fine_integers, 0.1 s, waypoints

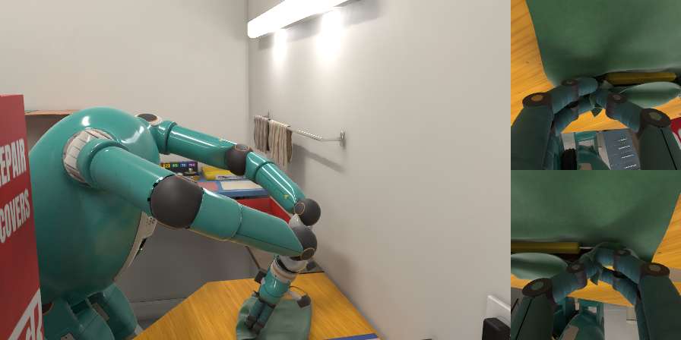R 426 -265 734, -42 24 -88, -23 -96 -15, 0, tips 0 -5 143, 12 7 144, -12 6 145. L 453 -118 736, -45 -18 -87, -4 -97 22, 0, tips 0 7 143, 12 -6 144, -12 -7 145. Base. Camera 450 -1302 1276, -2 98 -18, 100 2 0
42610,-26517,73442,-28500,2777,6718,0,0,-546,14285,1151,661,14436,-1152,643,14467,45279,-11841,73589,28509,-1299,-6773,0,0,665,14297,1152,-646,14449,-1151,-721,14487,0,0,0

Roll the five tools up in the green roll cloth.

42804,-26605,73248,-28500,2791,6696,0,0,455,13778,1151,-102,14118,-1152,-29,14178,45319,-11856,73329,28508,-1308,-6812,67,0,-354,13776,1152,95,14133,-1152,115,14139,-41,44,2
